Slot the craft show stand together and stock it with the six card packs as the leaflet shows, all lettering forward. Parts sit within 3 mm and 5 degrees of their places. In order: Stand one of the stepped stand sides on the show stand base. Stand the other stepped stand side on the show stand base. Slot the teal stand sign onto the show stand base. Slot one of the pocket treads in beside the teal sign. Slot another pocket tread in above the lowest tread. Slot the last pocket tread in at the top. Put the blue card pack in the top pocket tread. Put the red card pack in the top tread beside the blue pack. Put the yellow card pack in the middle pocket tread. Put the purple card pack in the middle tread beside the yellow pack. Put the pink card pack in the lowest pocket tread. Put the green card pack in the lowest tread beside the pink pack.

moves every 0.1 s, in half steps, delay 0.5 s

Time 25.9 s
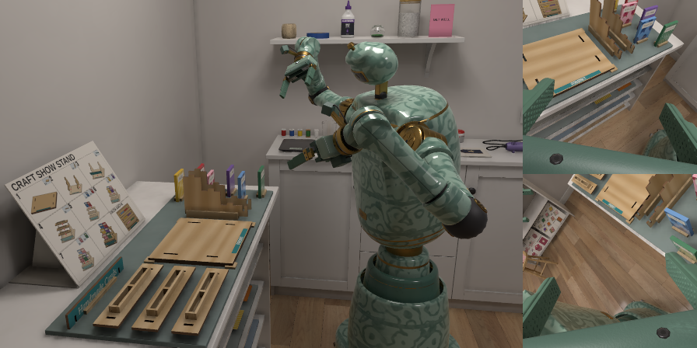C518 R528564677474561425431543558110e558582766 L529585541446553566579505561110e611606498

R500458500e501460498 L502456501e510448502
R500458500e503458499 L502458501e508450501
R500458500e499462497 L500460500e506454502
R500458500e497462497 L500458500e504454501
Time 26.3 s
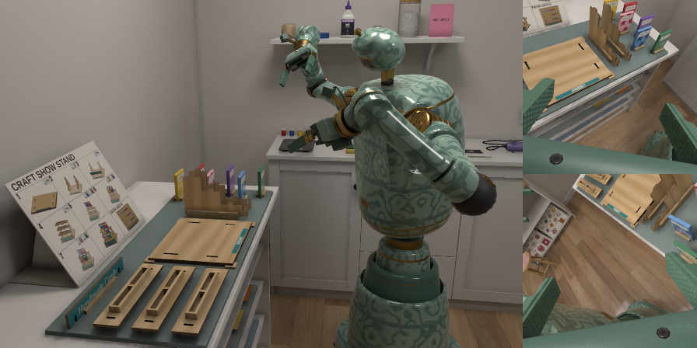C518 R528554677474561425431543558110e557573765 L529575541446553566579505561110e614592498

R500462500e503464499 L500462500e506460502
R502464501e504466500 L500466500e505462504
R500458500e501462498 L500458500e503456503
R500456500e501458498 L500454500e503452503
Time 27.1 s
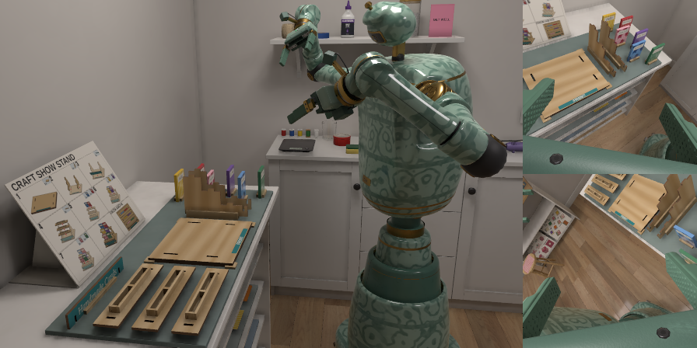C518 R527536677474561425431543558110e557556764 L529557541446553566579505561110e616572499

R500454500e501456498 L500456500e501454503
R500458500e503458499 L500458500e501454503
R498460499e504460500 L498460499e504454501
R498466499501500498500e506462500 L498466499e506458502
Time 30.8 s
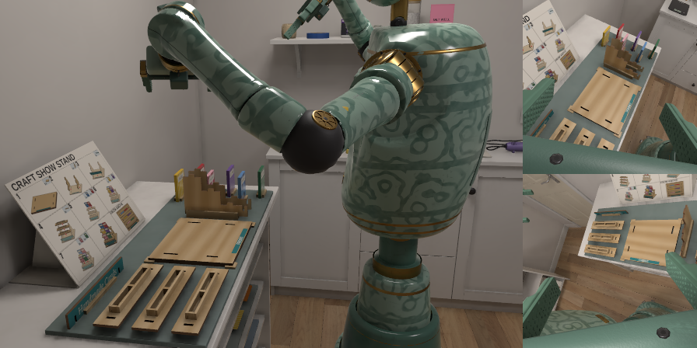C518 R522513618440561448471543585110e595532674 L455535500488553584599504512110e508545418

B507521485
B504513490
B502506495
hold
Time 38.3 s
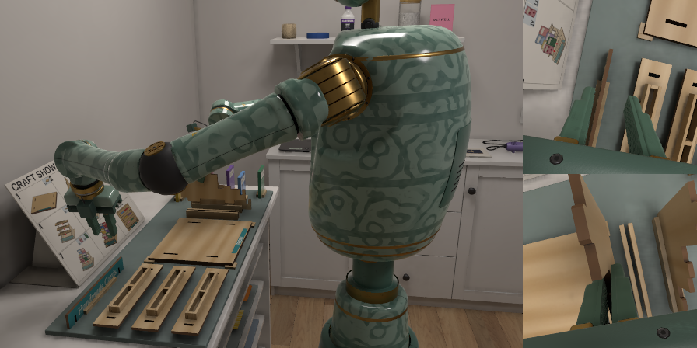C518 R452623601465593506516499599005e534564627 L406622517505594534599500484032e459564453

R488518401e457494432
R488514408e462492430
R491514415e468494432
R492514424501500503500e477502436
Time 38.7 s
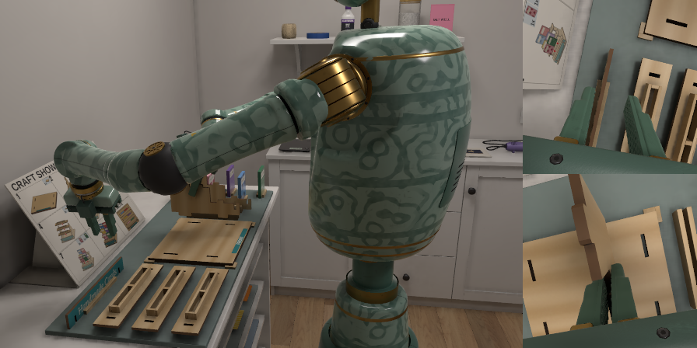C518 R449627578465594506516499599005e522560616 L406622517505594534599500484032e459564453

R494518442
R497520463
R500512483
hold
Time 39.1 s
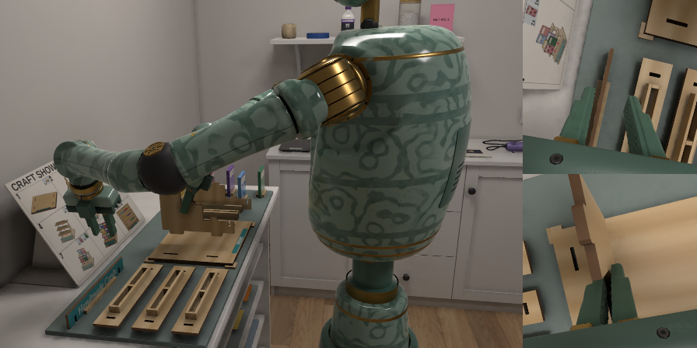C518 R446631557465594506516499599005e514559600 L406622517505594534599500484032e459564453

hold
R500498500
hold
hold
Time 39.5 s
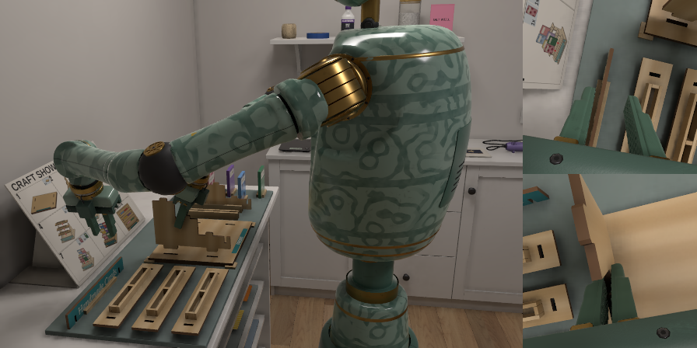C518 R444635546465593507516499599005e512561591 L406622517505594534599500484032e459564453

R501506498498498499500
R501512498
R500510500
R500506500
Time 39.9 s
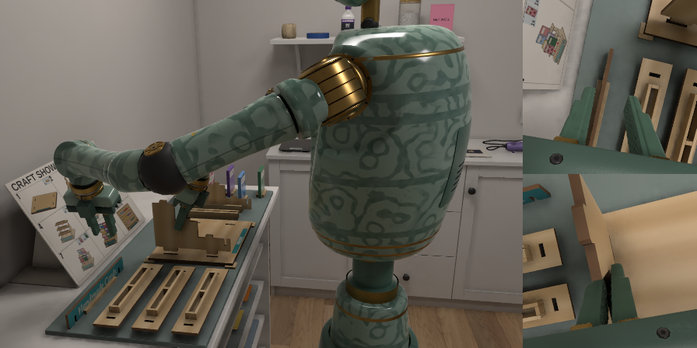C518 R444636546464593507516499599005e512561591 L406622517505594534599500484032e459564453

R502504501
R502504501
R503504503
R502504507
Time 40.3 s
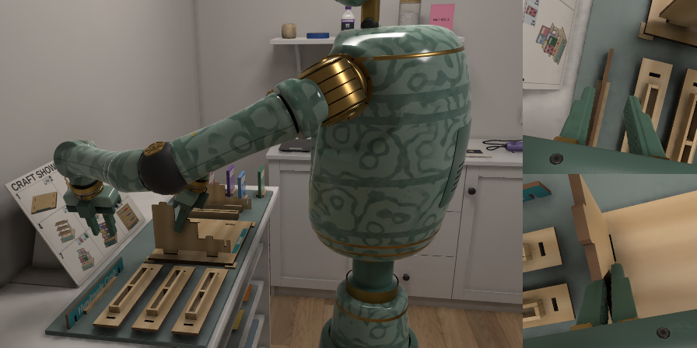C518 R444637546465593506515500599005e512563591 L406622517505594534599500484032e459564453

R503504510
R503506510
R500508504
R502508501
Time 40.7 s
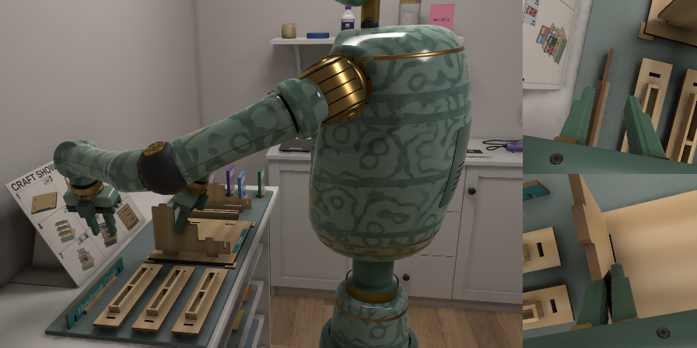C518 R444638546465593505515500599005e512563591 L406622517505594534599500484032e459564453

R502510501
R500510500
hold
hold
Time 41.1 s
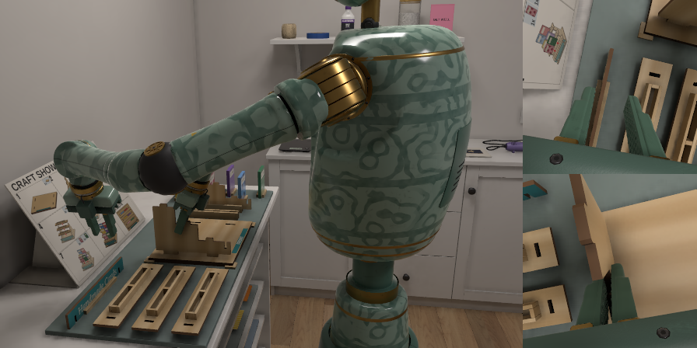C518 R444639547465593505515501599005e513564592 L406622517505594534599500484032e459564453

R502502501501500498524
hold
hold
hold
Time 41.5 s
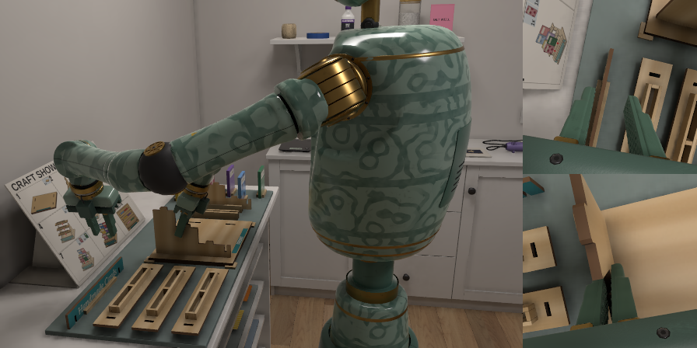C518 R444641547465593505515500599005e513565591 L406622517505594534599500484032e459564453

hold
hold
R500476500
R500450500
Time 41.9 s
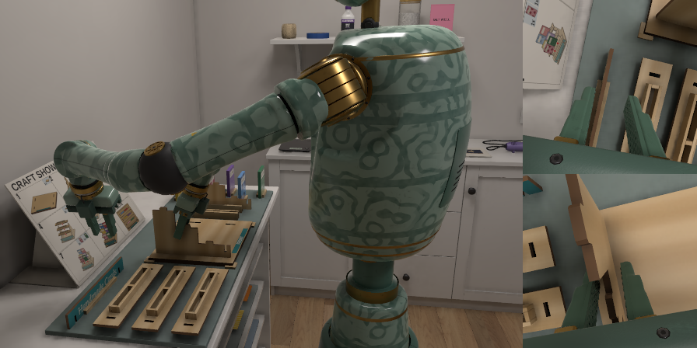C518 R444641547465594506515499599029e513565590 L406622517505594534599500484032e459564453

R500428500
R503416503500500500504
R505420521
R508434546
R513460571
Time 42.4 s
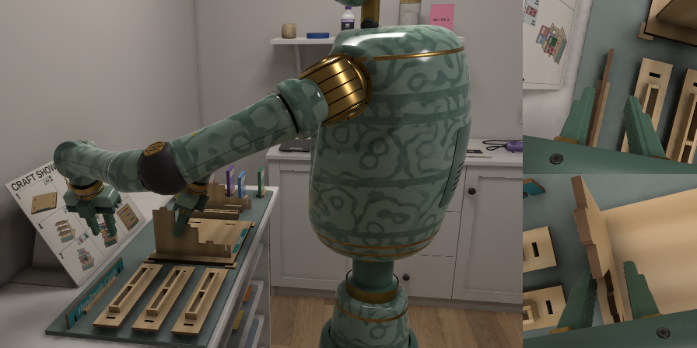C518 R444636547465594506515499599029e512562592 L406622517505594534599500484032e459564453

R516484594
R518496603499502497500
R518498603
R517500601501500498500
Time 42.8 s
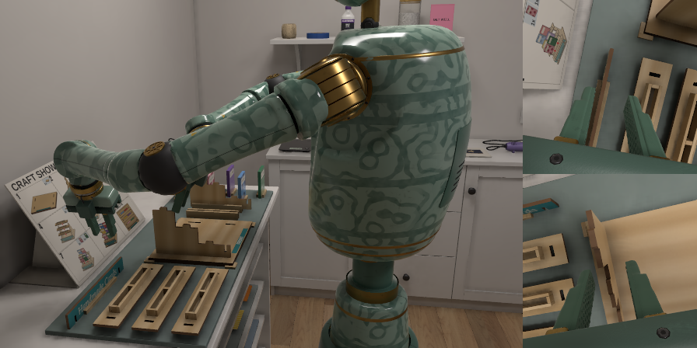C518 R445619552465594506515499599033e512551601 L406622517505594534599500484032e459564453

R519500601
R517498601501500498500
R518498603
R518500603499500497500
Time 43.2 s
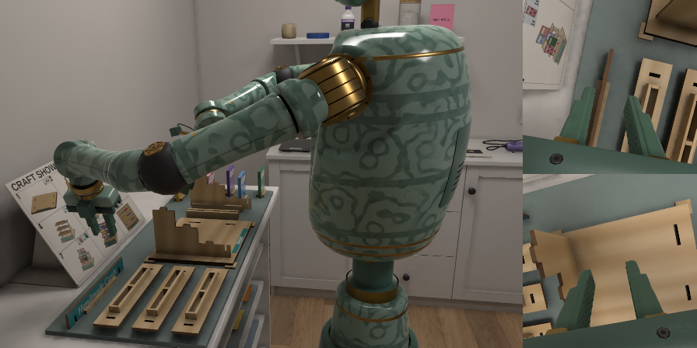C518 R449617573466594505516500599033e520549617 L406622517505594534599500484032e459564453

R517500601
R517500601
R518500599501500498500
R518500588
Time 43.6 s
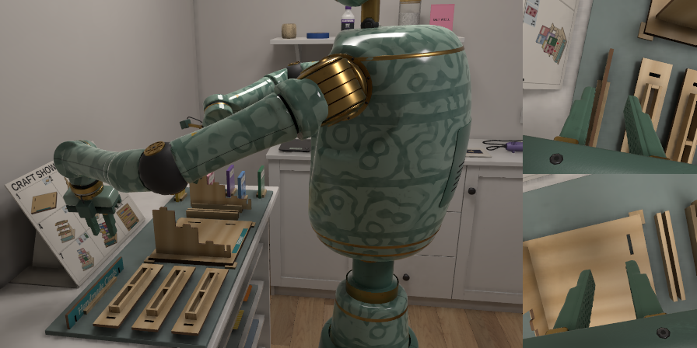C518 R453617595467594506515500599033e530548630 L406622517505594534599500484032e459564453

R513498573
R509498550
R506500530
R504500512
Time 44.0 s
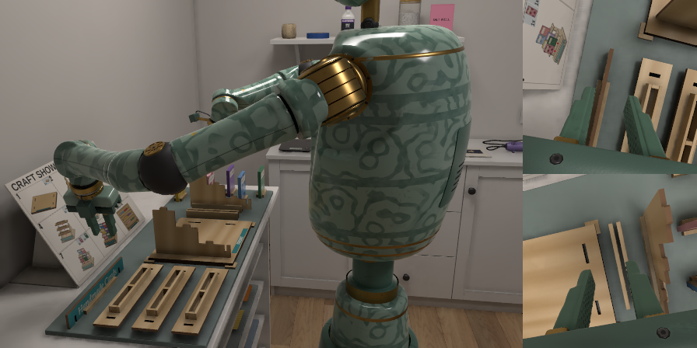C518 R456617618468595505515500599033e540547638 L406622517505594534599500484032e459564453

hold
hold
R494522500
R489546502
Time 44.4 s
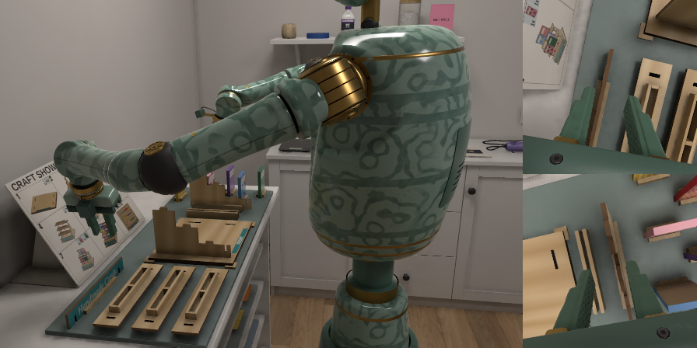C518 R458617630468595505515500599033e544547641 L406622517505594534599500484032e459564453

R489560500
R496564500
R500564500500500500500
R500558500500500500482
